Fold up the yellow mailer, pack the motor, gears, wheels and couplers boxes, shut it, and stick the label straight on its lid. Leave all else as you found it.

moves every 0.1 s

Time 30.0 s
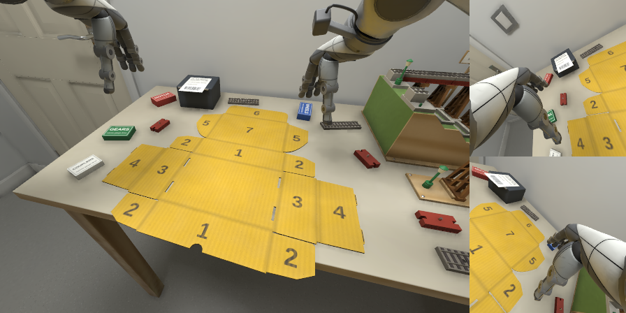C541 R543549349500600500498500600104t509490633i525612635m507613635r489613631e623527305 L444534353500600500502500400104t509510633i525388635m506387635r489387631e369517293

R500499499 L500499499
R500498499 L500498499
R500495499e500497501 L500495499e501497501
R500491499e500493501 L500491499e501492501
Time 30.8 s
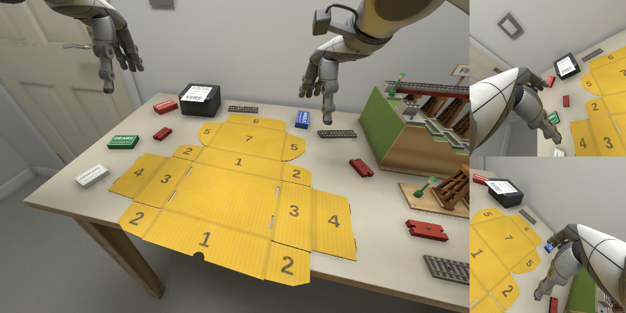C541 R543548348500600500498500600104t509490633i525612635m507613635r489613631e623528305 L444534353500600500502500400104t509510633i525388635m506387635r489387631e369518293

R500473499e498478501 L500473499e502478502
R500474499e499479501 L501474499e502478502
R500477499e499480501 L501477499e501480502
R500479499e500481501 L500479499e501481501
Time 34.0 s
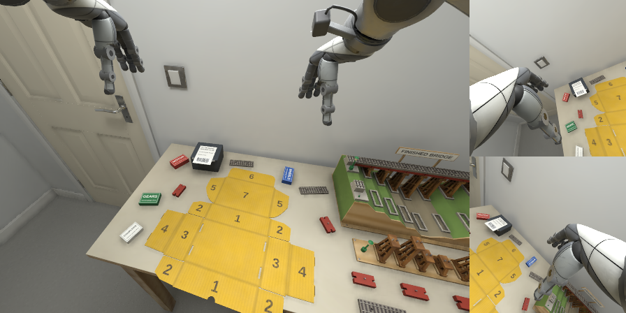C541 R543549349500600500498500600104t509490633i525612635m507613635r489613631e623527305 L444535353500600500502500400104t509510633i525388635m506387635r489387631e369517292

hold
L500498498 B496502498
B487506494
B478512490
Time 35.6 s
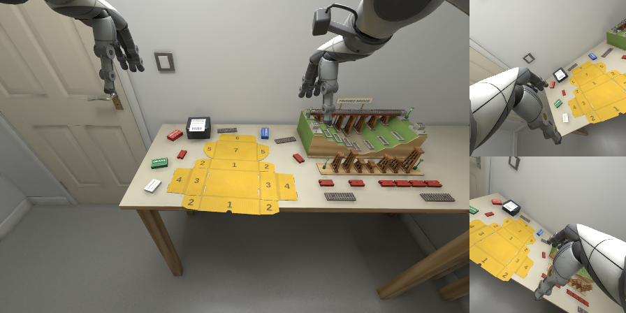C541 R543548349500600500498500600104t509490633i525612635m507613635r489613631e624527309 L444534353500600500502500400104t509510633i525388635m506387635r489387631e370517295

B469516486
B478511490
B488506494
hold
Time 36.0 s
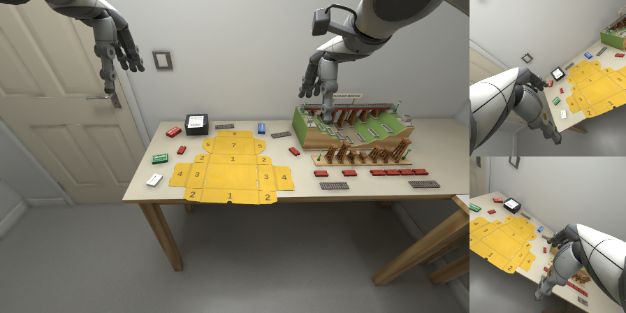C541 R543548349500600500498500600104t509490633i525612635m507613635r489613631e624527307 L444534354500600500502500400104t509510633i525388635m506387635r489387631e369518294

hold
hold
hold
hold
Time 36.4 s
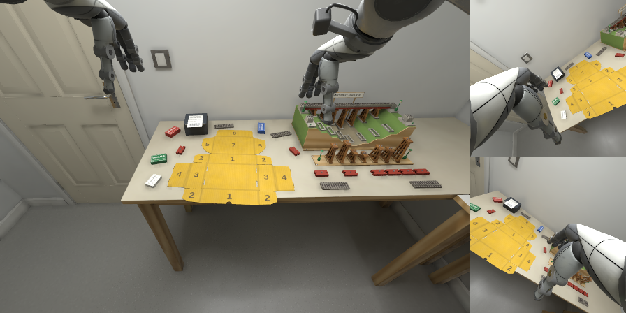C541 R543549348500600499498501600104t509490633i525612635m507613635r489613631e623527304 L444534353500600499502499400104t509510633i525388635m506387635r489387631e369517292

hold
hold
hold
hold
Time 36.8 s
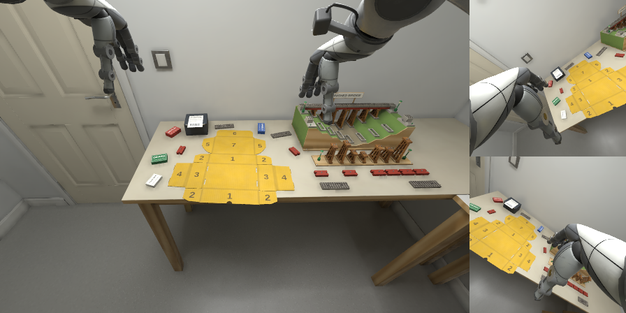C541 R543548348500600500498500600104t509490633i525612635m507613635r489613631e623527305 L444534353500600500502500400104t509510633i525388635m506387635r489387631e369517292

hold
hold
R497500497499501503500
R490503497496502508500
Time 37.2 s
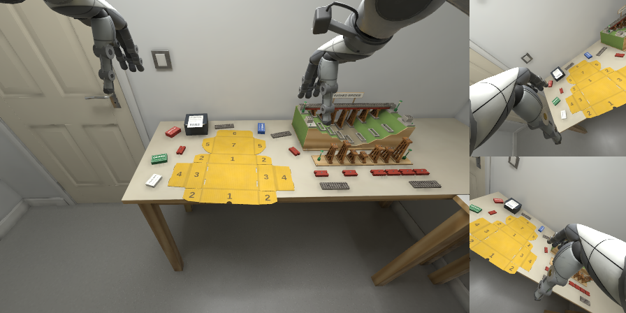C541 R542549348498600499498501600104t509490633i525612635m507613635r489613631e623527305 L444534353500600500502500400104t509510633i525388635m506387635r489387631e369517292

R483506498492503513500e498509505
R476507498488505519500e498510505
R469506497484508526500e498516506
R463503497479512531500e497521508
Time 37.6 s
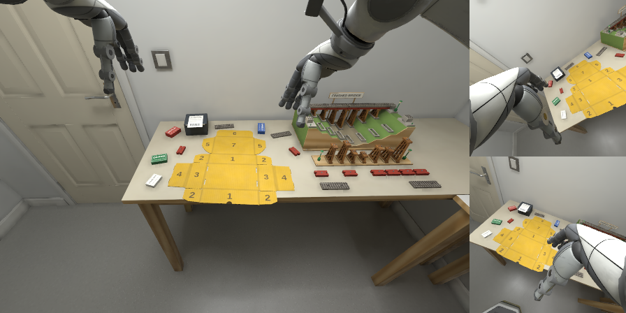C541 R528552347464591480505523597104t509490633i525612635m507613635r489613631e623532307 L444534353500600500502500400104t509510633i525388635m506387635r489387631e369517292

R460498499474516536500e496523508
R459490504467521540500e497525507
R462482513460525543500e496529507
R469476525454529545500e494535507
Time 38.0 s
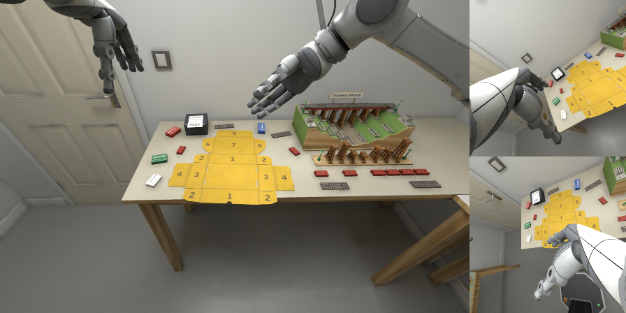C541 R509544350413537466504573568104t509490633i525612635m507613635r489613631e621542311 L444534353500600500502500400104t509510633i525388635m506387635r489387631e369517292

R479473541447533546500e495539506
R494474559440535547500e495539504
R512484577434536547500e495543501
R530501591429537548500e494546499
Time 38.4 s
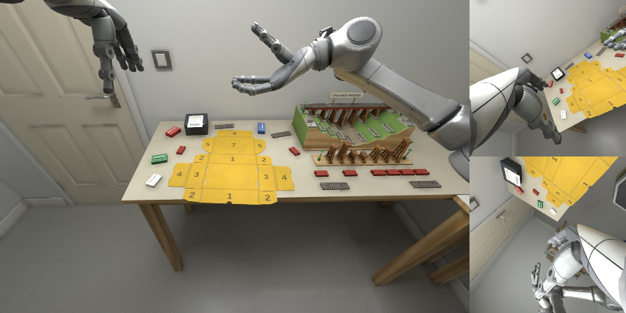C541 R509532381411461522458590492104t509490633i525612635m506613635r489613631e619558312 L444534353500600500502500400104t509510633i525388635m506387635r489387631e369517292

R547524598426536549500e494545497
R562549599426535550500
R564563592429534552500
R549563577437532551500e478536504
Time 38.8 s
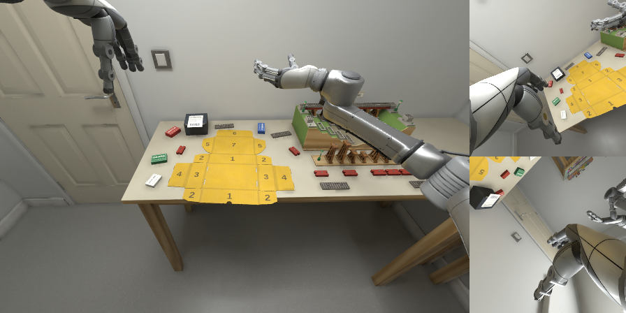C541 R536554426470484594405502470104t509490633i525612635m506613635r489613631e614576311 L444534353500600500502500400104t509510633i525388635m506387635r489387631e368517292

R529562561445529547500e472528509
R514567545450526541500
R504575530453523537500
R496577516455521533500e468521508
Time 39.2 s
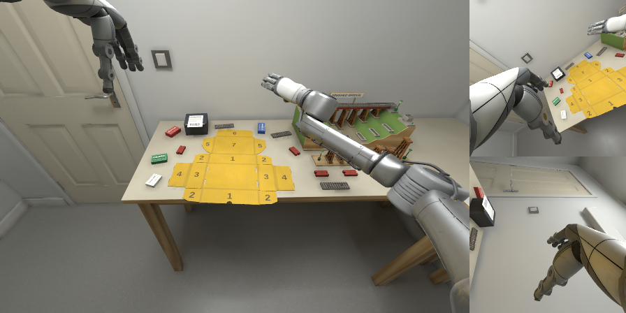C541 R543587445496547588422443527104t509490633i525612635m506613635r489613631e604586315 L444534352500600500502500400104t509510633i525388635m506387635r489387631e369517292

R490577504458519528500
R485571494462516522500
R483561488467513518500
R483550485472510515500
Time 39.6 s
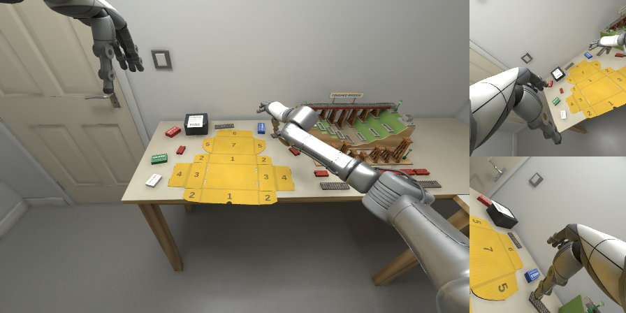C541 R536619441489585552452450572104t509490633i525612635m506613635r489613631e593593317 L444534352500600500502500400104t509510633i525388635m506387635r489387631e369517292

R486538485478507511500
R490525488485505506500
R494513492492503503500
R498504496
